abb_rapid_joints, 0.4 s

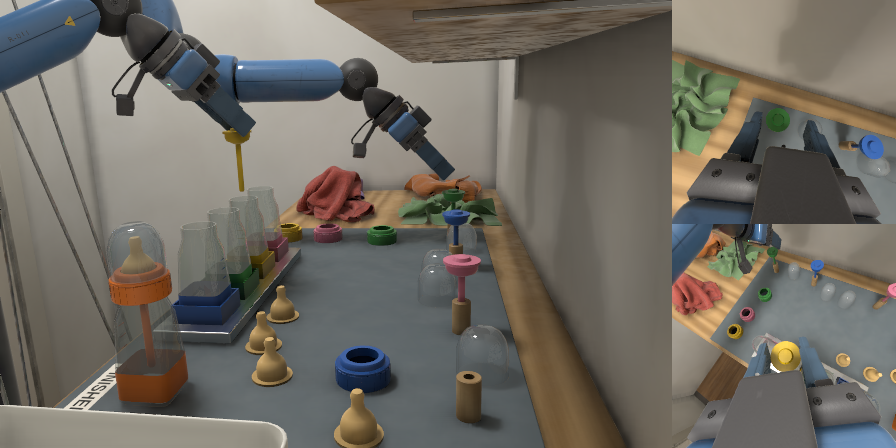R joints -38 -13 126 0 -70 0, 408 42 257, 55 43 -72, 61 -79 0, 42. L joints 7 21 68 0 -46 0, 707 289 149, 67 8 -74, 11 -99 0, 60. Torso joints 822. Base. Camera 700 -765 306, -18 95 -24, 98 17 -5
T_ROB_R: MoveAbsJ [-38.2,-12.8,126.4,0.0,-69.6,0.4], vmax, fine, tool0;
T_ROB_R: g_MoveTo 42.0;
T_ROB_L: MoveAbsJ [6.7,20.8,67.6,-0.2,-45.6,-0.1], vmax, fine, tool0;
T_ROB_L: g_MoveTo 60.3;
Set_torso [821.9];
Set_base [0.0,0.0,0.0];

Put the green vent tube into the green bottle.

T_ROB_R: g_MoveTo 40.3;
T_ROB_L: MoveAbsJ [7.3,22.0,64.8,0.3,-42.8,-0.6], vmax, fine, tool0;
Set_base [0.0,-0.1,0.0];
